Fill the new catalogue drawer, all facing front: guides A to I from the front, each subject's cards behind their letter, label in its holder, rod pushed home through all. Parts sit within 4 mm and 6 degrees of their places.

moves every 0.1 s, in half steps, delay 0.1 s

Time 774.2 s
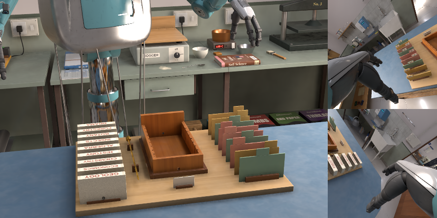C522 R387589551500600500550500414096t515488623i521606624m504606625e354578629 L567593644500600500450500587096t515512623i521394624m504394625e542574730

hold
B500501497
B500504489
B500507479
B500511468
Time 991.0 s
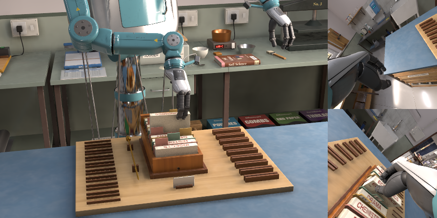C522 R511638589492600497519499402014t516534624i521563626m505563625e437579616 L607607683500600500437500578029t515475624i521431625m504431625e578538770

R500504500496500505500
R500508500
R500510500
R503512500
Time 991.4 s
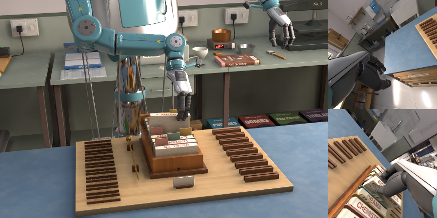C522 R511639589489599495519497402014t517534624i521563626m505563625e439579617 L607607683500600500437500578029t515475624i521431625m504431625e578538770

R506512502
R504514501
R502516501
R496518499502500494500
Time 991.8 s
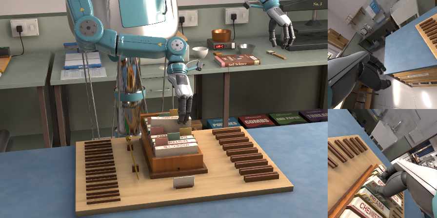C522 R512642589489599495519497402014t517534624i521563626m505563625e440579618 L607607683500600500437500578029t515475624i521431625m504431625e578538770

R493518500503500490500
R491520498502500491500
R493518500500500493500
R496514499
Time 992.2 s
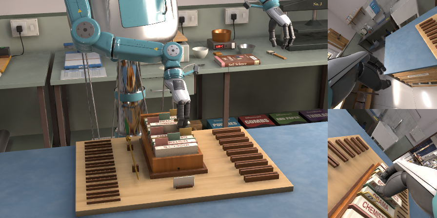C522 R511646589495600496519497402014t517534624i521563626m505563625e438581619 L607607683500600500437500578029t515475624i521431625m504431625e578538770

hold
R500502500
hold
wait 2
Rt503522492i499487496m500492497
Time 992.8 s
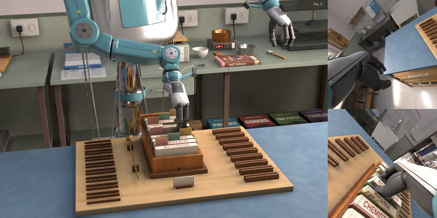C522 R511648589496600496519497402014t517534624i521563626m505563625e437581619 L607607683500600500437500578029t515475624i521431625m504431625e578538770

Rt501507498i500495499m500497499
R500494503t500499500i500501500m500501500e499494492
R500486503t500499500i500501500m500501500
R500468500t500499500i500502500m500502500
R500450497t500498500i500502500m500502500
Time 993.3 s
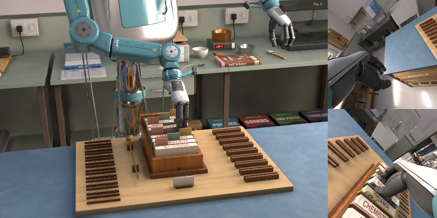C522 R511646589496600496519497402018t516531624i521564626m505564626e436581618 L607607683500600500437500578029t515475624i521431625m504431625e578538770

R497432488501500498500t500496500i500503500m500503500
R492420477t499496500
R486418465503502500500
R482422457504502498500m499500499
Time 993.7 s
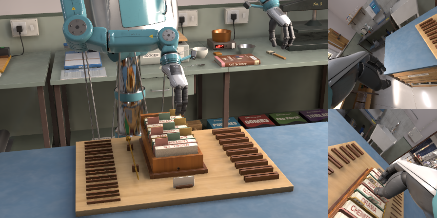C522 R510631586497600496519497402024t516528624i521567626m505567626e433578614 L607607683500600500437500578029t515475624i521431625m504431625e578538770

R481422451504500495500e475468459
R481426451504500495500e477466461
R484436458504502498500i500499499
R488450469503502500500
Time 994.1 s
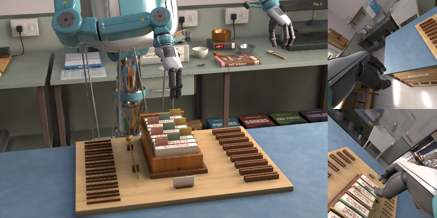C522 R506615576500600499518499402024t516527624i521567626m504567625e428572606 L607607683500600500437500578029t515475624i521431625m504431625e578538770

R493472482
hold
R500500500500500500500
hold
R500502500
R500510500e502520511 L500508500e499512502
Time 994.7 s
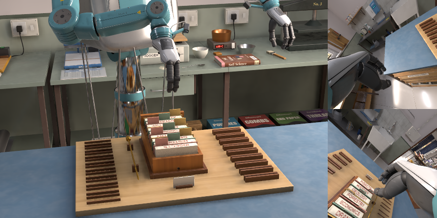C522 R505610573500600500518500402024t516527624i521566625m504567625e427569603 L607607683500600500437500578029t515475624i521431625m504431625e578538770

R500524500e505548524 L500524500e499530502
R500540500e508568530 L500540500e497544500
R500550500e508572530 L500550500e497552500
R500552500e509570529 L500554500e497554500
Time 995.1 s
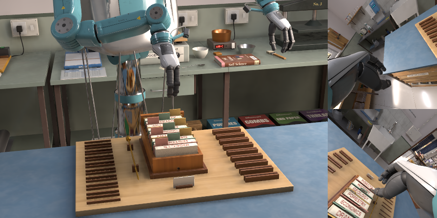C522 R505614573500600500518500402024t516527624i521566625m504567625e428578607 L607612683500600500437500578029t515475624i521431625m504431625e577543770

R500546500e508564523 L500546500e498548499
R500544500e507560520 L500542500e500544500
R500542500e509558519 L500542500e500544500
R500540500e509558519 L500542500e500544500
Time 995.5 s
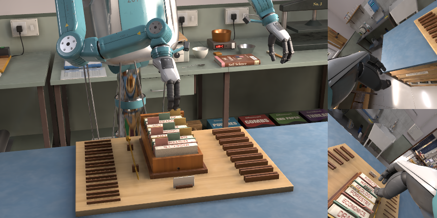C522 R505625573500600500518500402024t516527624i521566625m504567625e429592612 L607622683500600500437500578029t515475624i521431625m504431625e577554770

R502538501e510558520 L500538500e500544500
R500538500e512560524 L500536500e500542503
R500526500e517554525 L500526500e500534503
Re515534523 Le500518503
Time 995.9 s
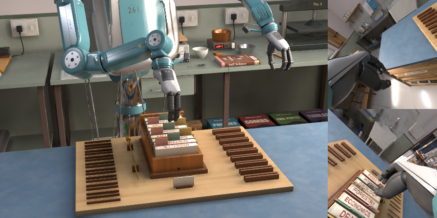C522 R505632573500600500518500402024t516527624i521566625m504567625e432604617 L607630683500600500437500578029t515475624i521431625m504431625e577563771

hold
hold
hold
hold
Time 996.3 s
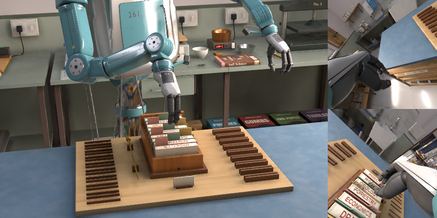C522 R505634573500600500518500402024t516527624i521566625m504567625e433609620 L607632683500600500437500578029t515475624i521431625m504431625e577565771

R503504475t500502500i500498500m500498500
R506504448t500503499i500499500m501500500
R509506420498500499500t500508498i500497499m500498499
R511508407t499500500i500501500m500501500
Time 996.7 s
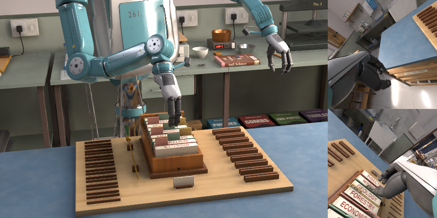C522 R505635570500600500517500402022t516528624i521565625m504566625e435607618 L607632683500600500437500578029t515475624i521431625m504431625e577566771

R511506401496500499500t500503500i500498500m500499500
R512508402t501507498i500495499m500497499
R510526408497500498500t501511497i500492498m500496499
R509546420497500498500t500497501i500502501m500501501
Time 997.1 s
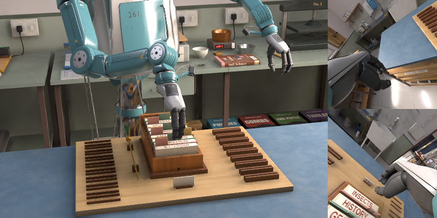C522 R508637548500600499518499402015t516534623i521563625m504565624e441600610 L607632683500600500437500578029t515475624i521431625m504431625e577566771

R507570450t499492503m500501502
R504588478m500501501
R502590494
R502578501t500498500
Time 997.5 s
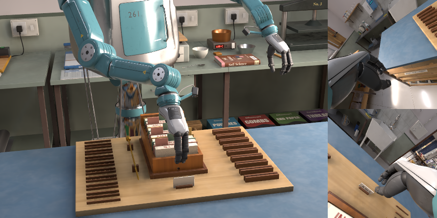C522 R509650536500600498517498402018t515531624i521564625m504564625e448594608 L607632682500600500437500578029t515475624i521431625m504431625e577566771

R502560501
R500544500
R499524502
hold
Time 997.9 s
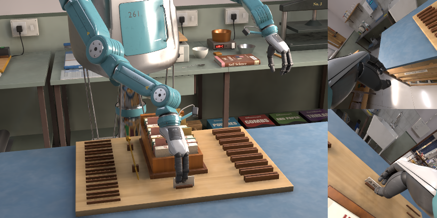C522 R509664536501600497517497402020t515529625i521565625m504564625e454592609 L607632682500600500437500578029t515475624i521431625m504431625e577566771

hold
hold
Rt500505500i500496500m500496500
Rt500506500i501496500
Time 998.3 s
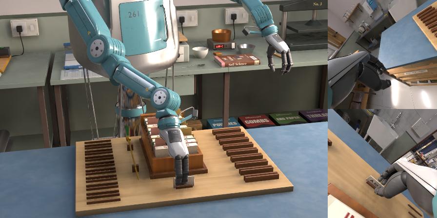C522 R509665536501600497518497402020t515529624i521565625m504564625e454592609 L607632683500600500437500578029t515475624i521431625m504431625e577566771

Rt500506500i501496500
Rt501507499i500495499m500496500
Rt501508499i500495499m500495500
Rt501507499i499495499m500495499
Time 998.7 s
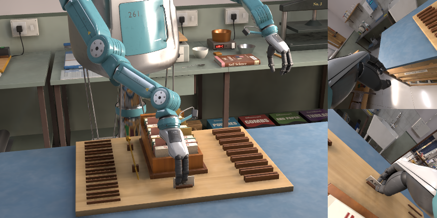C522 R509665536501600497517497402006t516537624i522559625m504559625e454592609 L607632683500600500437500578029t515475624i521431625m504431625e577566771

Ri500495499m500494498
Rt500503499i499495498
Rt500505498i500494498m500494498
Rt500508497i499494498m500494497
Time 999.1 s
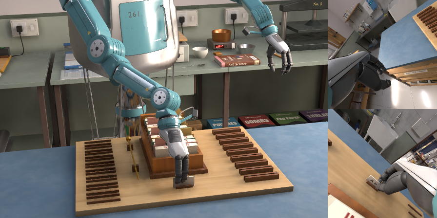C522 R509665536501600497517497402000t516540624i521554624m504554624e454592609 L607632683500600500437500578029t515475624i521431625m504431625e577566771

Rt500510497
Rt500512496m501494497
R501496498i500494498
R501470498t501513495
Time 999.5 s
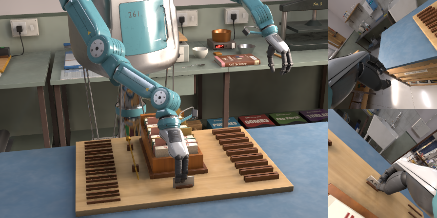C522 R509665536501600497518497402000t516541624i521553624m504553624e454592609 L607632683500600500437500578029t515475624i521431625m504431625e577566771

R499440502
R496416512
R494402528e450524498
R492400544
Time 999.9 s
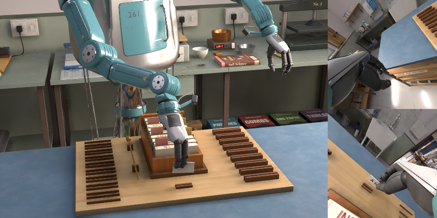C522 R509651538501600497517497402000t516541624i521554625m505553624e448596609 L607632682500600500437500578029t515475624i521431625m504431625e577566771

R491410560
R486436579499500502500
R482464599496500502500
R481486610496500502500
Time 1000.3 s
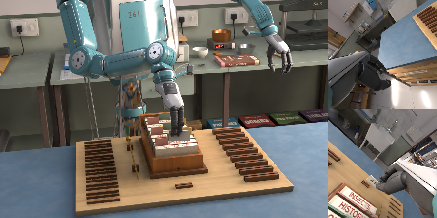C522 R506634552501600495518495402000t516541624i521554625m505553624e438601611 L607632682500600500437500578029t515475624i521431625m504431625e577566771

R480496612496500502500
R482502613496500502500e467534545
R482502613496500502500e472530544
R482502613496502502500e477528548
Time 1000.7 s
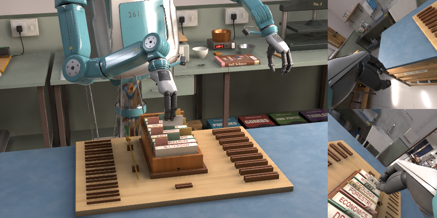C522 R502633575501600491518491402000t516541624i521554625m505553624e430610621 L607632683500600500437500578029t515475624i521431625m504431625e577566771

R482502613496502502500e481524550
R482502613496500502500
R482502613496500502500
R482502613495500504500
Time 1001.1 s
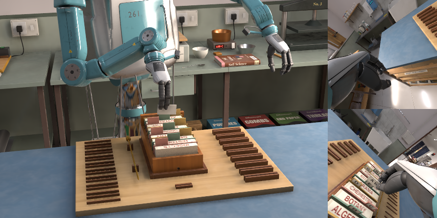C522 R497633599500599487518488402000t516541624i521554625m505553624e425615631 L607632683500600500437500578029t515475624i521431625m504431625e577566771

R482504613495500504500
R484516603496500502500e489512549
R491522570497500500500e489508532
R495514531
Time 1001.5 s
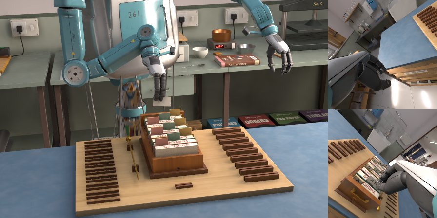C522 R494635621499599483518484403000t516541624i521554625m505553624e423619643 L607632683500600500437500578029t515475624i521431625m504431625e577566771

hold
hold
hold
hold
R501500498
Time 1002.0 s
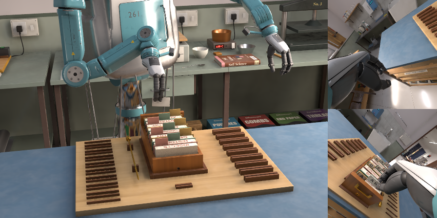C522 R493636623499599483518484403000t516541624i521554625m505553624e422619644 L607632683500600500437500578029t515475624i521431625m504431625e577566771

R502500497 B499501500
R504500495 B497501499
R505500494 B496501499
R504500491 B495502499
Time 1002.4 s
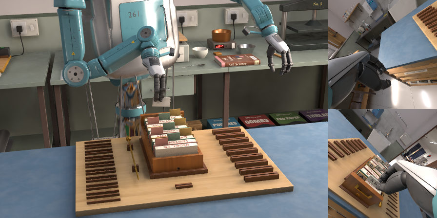C522 R493636623499599483518484403000t516541624i521554625m505553624e422619645 L607632683500600500437500578029t515475624i521431625m504431625e577566771

R504500488 B495502499
R505500486 B494502499
R506500485 B493503499
R507500483 B492504499
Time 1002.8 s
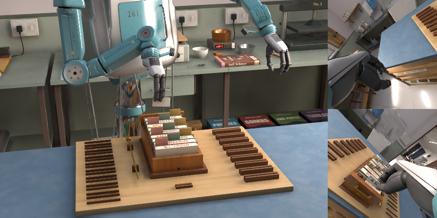C522 R493636622499599484518484403000t516541624i521554625m505553624e422619646 L606632685500600500437500578029t515475624i521431625m504431625e576566773

R509500482500498500500 B491504498
R510500480 B490504498
R508500479 B489504498
R509500477 B488504498
